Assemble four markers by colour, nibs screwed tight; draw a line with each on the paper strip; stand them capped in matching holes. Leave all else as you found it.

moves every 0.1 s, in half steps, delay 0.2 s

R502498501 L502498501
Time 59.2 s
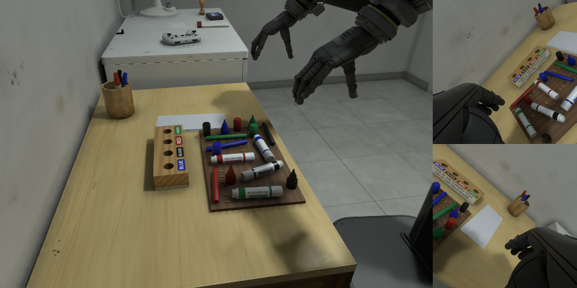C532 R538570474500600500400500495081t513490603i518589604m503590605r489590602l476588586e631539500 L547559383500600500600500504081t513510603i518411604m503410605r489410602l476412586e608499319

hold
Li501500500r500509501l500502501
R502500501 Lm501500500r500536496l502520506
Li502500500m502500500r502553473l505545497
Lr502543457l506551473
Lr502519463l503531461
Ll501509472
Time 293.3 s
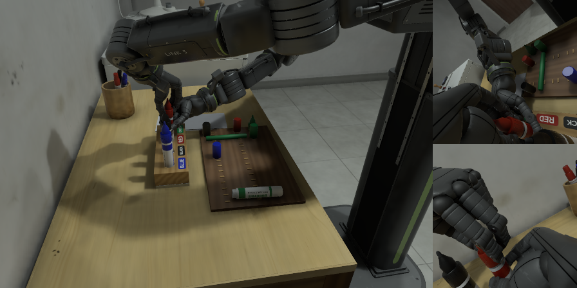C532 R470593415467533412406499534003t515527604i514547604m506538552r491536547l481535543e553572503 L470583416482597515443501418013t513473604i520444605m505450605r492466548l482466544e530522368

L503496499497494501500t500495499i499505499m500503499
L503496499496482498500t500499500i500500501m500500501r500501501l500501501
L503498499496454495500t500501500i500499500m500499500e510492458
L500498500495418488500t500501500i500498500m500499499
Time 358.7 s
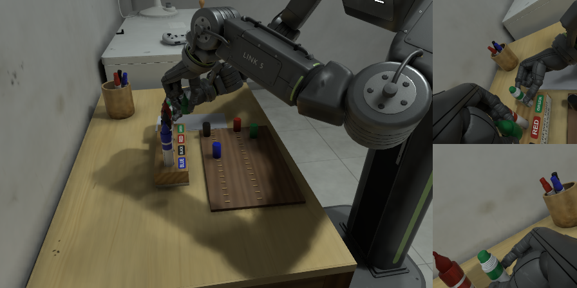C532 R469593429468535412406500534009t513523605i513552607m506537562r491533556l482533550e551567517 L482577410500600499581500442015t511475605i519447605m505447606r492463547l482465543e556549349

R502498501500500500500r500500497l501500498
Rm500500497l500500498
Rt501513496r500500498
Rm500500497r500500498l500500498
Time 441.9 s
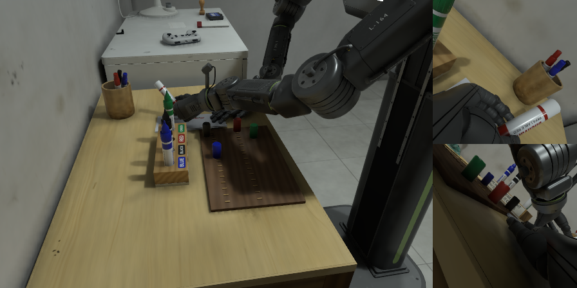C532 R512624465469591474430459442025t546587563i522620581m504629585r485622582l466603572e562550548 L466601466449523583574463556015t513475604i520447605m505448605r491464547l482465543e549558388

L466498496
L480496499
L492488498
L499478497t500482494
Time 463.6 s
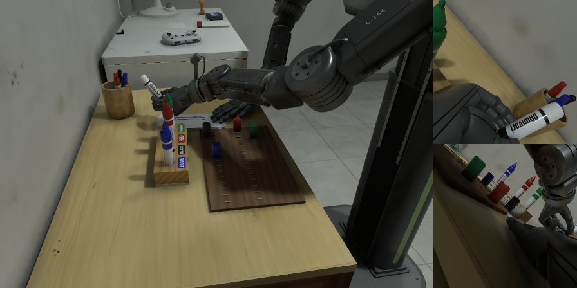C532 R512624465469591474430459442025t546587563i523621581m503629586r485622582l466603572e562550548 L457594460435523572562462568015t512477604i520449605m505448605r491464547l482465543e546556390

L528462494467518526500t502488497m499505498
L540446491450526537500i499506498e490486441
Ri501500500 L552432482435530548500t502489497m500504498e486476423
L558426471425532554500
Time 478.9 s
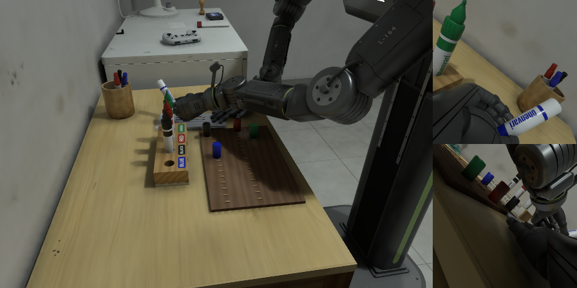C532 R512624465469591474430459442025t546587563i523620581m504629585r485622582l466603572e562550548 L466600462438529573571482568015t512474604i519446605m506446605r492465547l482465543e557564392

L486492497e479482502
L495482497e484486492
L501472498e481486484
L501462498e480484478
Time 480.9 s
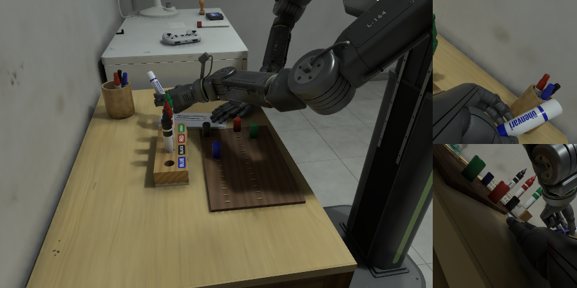C532 R512624465469591474430459442025t546587563i523621581m504629585r485622582l466603572e562550548 L460593461438529573571482568015t511474604i520446605m505446605r491464547l482465543e548557390

R501490498i499500501 L535454489459518533500t503486496i499505499m499507497
R500476500m500498503 L548438480443526545500t503487497m500506498
R489450499503508495500 L560426466427530555500t502488497e487472406
R475426501506518488500i500501499m500501499 L564422450419530557500t501488497e485458393
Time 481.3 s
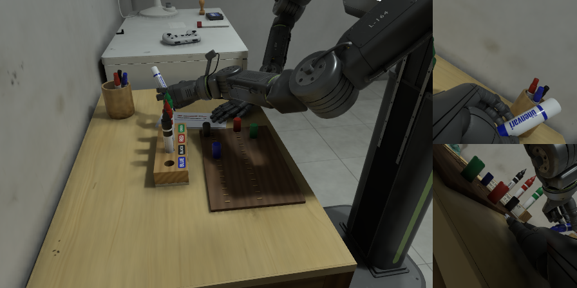C532 R512624465469591474429460442024t546587563i523621581m504628586r485622582l466603572e561550548 L462590461439532572575495566015t512474604i520446605m504446605r491464547l482465543e548557386

R449406503511536474500m500502498 L564424432414526559500i500505499e487446385
R431396507517552462500 L561430417409522559500t500489497
R421400509522560453500 L557438401407518558500m500505498
R426412509523558451500 L553448388405516555500t501489497i499504499
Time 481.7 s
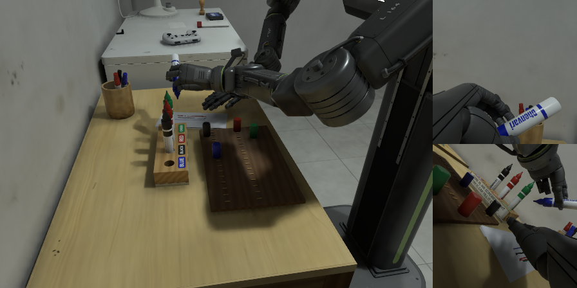C532 R507613466472594479422465448025t546587563i522621581m504628587r485622582l466603572e556544551 L472578453438544565578546543016t512474605i520446605m505446605r491464547l482465543e546551368

R443432507518546460500 L545458377404512552500e519414384
R460452504514532473500 L538470373400510550500
R479474502507518486500 L528482371399510547500
L518496372398510545500
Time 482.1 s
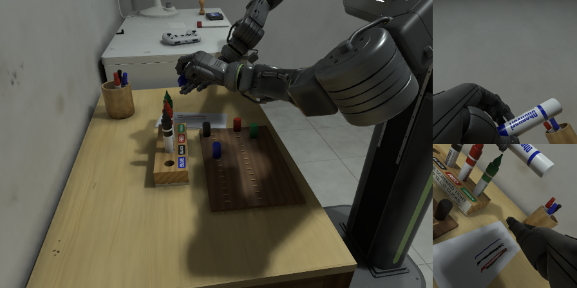C532 R495598468494600496403493475025t546587563i522622580m504629586r485622582l466603572e543539546 L481569435428554543559581500016t512475605i521446605m505446605r491464547l482465543e547539348

L507510378396510541500
L496524385395512538500e532434447
L483538397395514534500
L472550409396516532500e516468477
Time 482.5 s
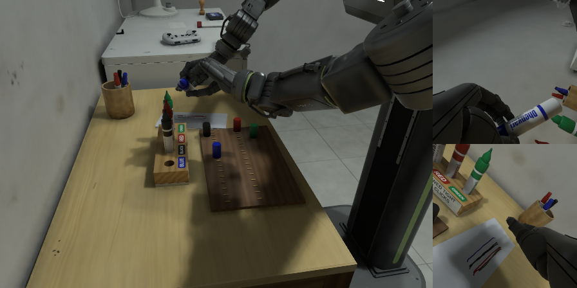C532 R492595469500600500401500483025t546587563i522622580m504629586r485622582l466603572e540538544 L484567413415550516536578448016t512475605i520446605m505446605r491464547l482465543e554525333

L465558428402518529500
L462560447409518523500e493500505
L468552466429516515500e491508509
L476538481450512510500
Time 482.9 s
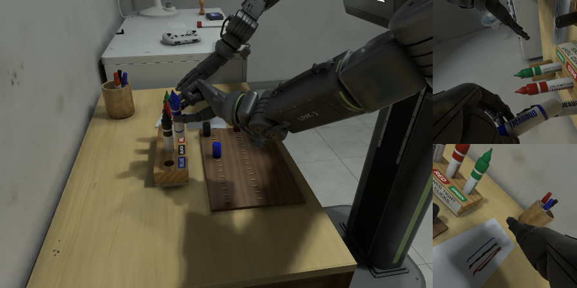C532 R492595468500600500401500483025t546587563i522622580m504629586r485622582l466603572e540538544 L479576395406534496515532406016t512475605i520446605m505446605r491464547l482465543e557519328

L487522491473506504500
hold
hold
hold
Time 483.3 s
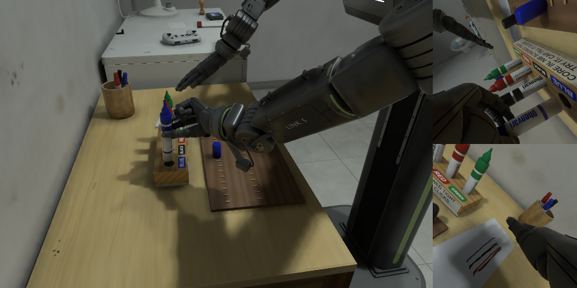C532 R492595468500600500401500483025t546587563i522622580m504629586r485622582l466603572e540538544 L474582391404527494507505400016t512475605i520446605m505446605r491464547l482465543e556520329

hold
Rt501499501i499497503m500499501
Rt502492505i495480518m499485512r500493507l500499501
Rt498482510i492454526m499440518r502460520l501485511
Rt489471510i493431520m501415491r505424504l508449513
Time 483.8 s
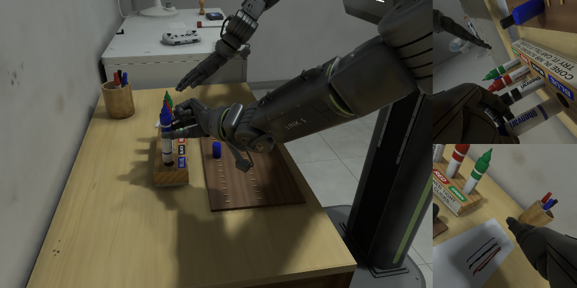C532 R492595469500600500401500483024t547587563i521619583m504628587r485622582l466603572e540538544 L474582391404527494508504400016t512475605i520446605m505446605r491464547l482465543e555520330

Rt478464502i497444508m502431465r506425470l513434487
Rt477468496i500468499m502469463r504456455l512450466
Rt483478496l508481468
Rt492491497i500497499l503498488
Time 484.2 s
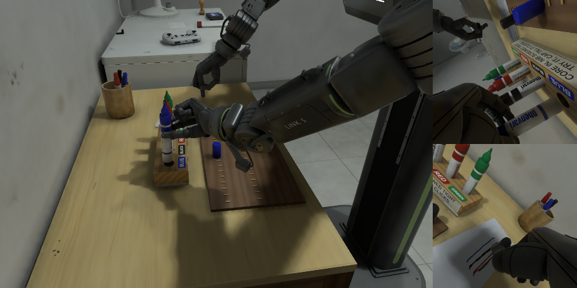C532 R492595468500600500401500483000t531554573i513551607m504539575r491538576l476540574e540538544 L474582391404527494508504400016t512475605i520446605m505446605r491464547l482465543e555520330

Rt497497499i500497499m500499496r500500497l501500496
Rt498498498i501495499 L502498501498500499500
L499500502498500495500
Rl500500499 L499502502497500492500
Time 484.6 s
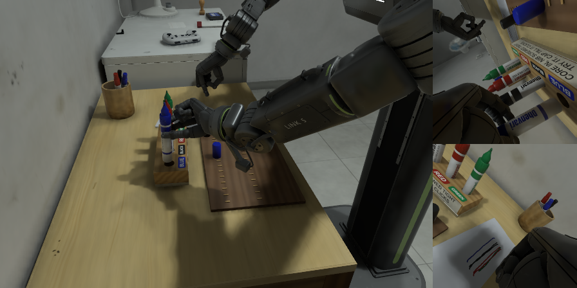C532 R492595468500600500401500483000t520539569i514544605m505537564r492534556l481532552e540538544 L474582391404527494508504400016t512475605i520446605m505446605r491464547l482465543e555520330

L499504502498500490500
L499502502497500492500
hold
hold
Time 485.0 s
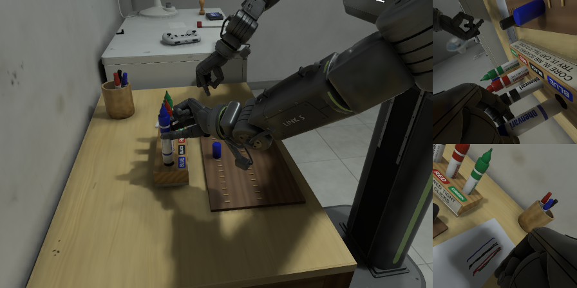C532 R492595469500600500401500483000t518537567i515540605m505536563r492534556l481532550e540538544 L474583391405531493508503400016t512475605i520446605m505446605r491464547l482465543e555519330

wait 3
L504500502
L504504502
L504508502
L503510499
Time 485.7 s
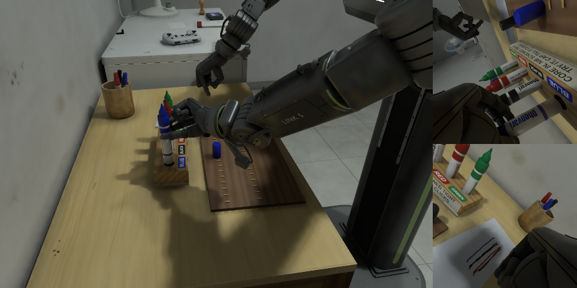C532 R492595468500600500401500483000t518537567i515540605m505536563r492534556l481532550e540538544 L474583392406533493508502400016t512475605i520446605m505446605r491464547l482465543e554519330

L503512499
L503514499
L502514501
L502512501
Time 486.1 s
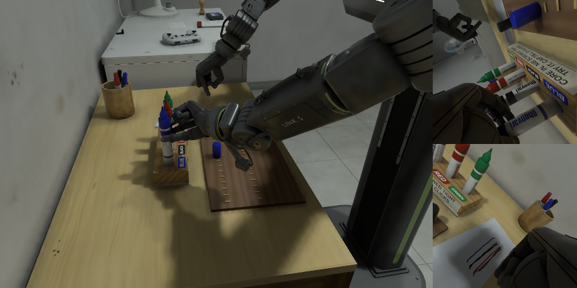C532 R492595469500600500401500483000t518537567i515540605m505536563r492534556l481532550e540538544 L474585392406532493508502400016t512475605i520446605m505446605r491464547l482465543e554520330

L502512501
L503514499
L503514499
L502514501
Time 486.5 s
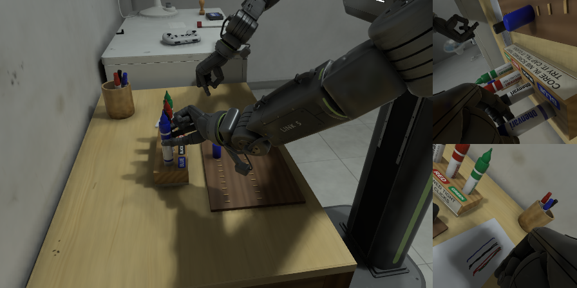C532 R492595469500600500401500483000t518537567i515540605m505536563r492534556l481532550e540538544 L474588392406532493508502400016t512475605i520446605m505446605r491464547l482465543e554521331

L502512501
L502512501
L503512499
L503510499
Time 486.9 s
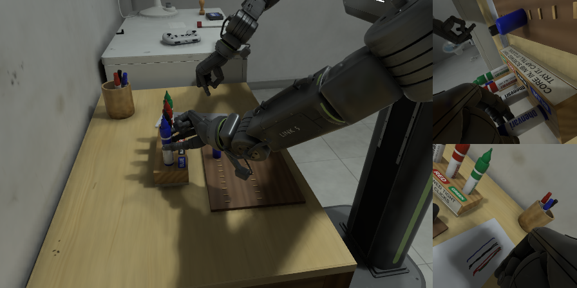C532 R492595468500600500401500483000t518537567i515540605m505536563r492534556l481532550e540538544 L474590392406532493508502400016t512475605i520446605m505446605r491464547l482465543e553523332

hold
L502502501t502489497i499505499m499504499
hold
hold
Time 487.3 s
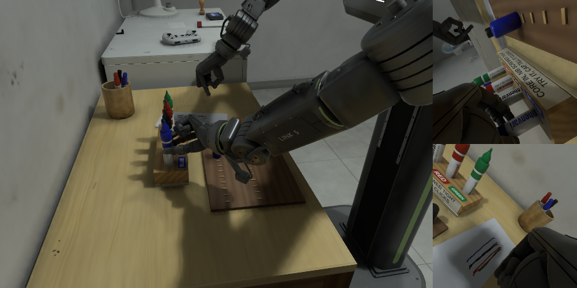C532 R492595468500600500401500483000t518537567i515540605m505536563r492534556l481532550e540538544 L474592392406533493508502400016t512475605i520446605m505446605r491464547l482465543e553524333

hold
Lt501494499i500503499m500502499
Lt500501500i501500500m501500500
Li500499500m500499500
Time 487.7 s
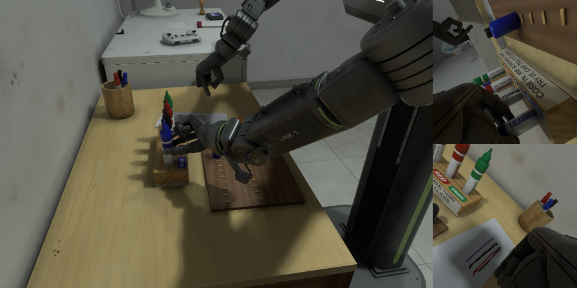C532 R492595469500600500401500483000t518537567i515540605m505536563r492534556l481532550e540538544 L474592392406533493508502400016t512474605i520446605m504446606r491464547l482465543e553524333

Lt500501500i500498500m500498500
Lt500502500i499497500m500497500
Lt500503500i500497500m500497500
Lt501506500i500495500m500495500r500500502l500500501
Li500497500m500497500r500501503l501502503
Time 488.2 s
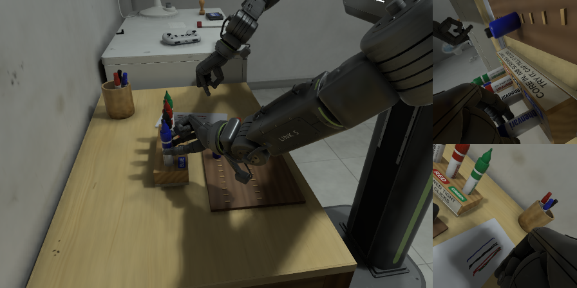C532 R492595469500600500401500483000t518537567i515540605m505536563r492534556l481532550e540538544 L474592392406533493508502400021t512477605i520444605m505443606r491464547l482465543e553524333

Lr501503504
Lr500501505l501502503
Ll500501502
Lr500499503
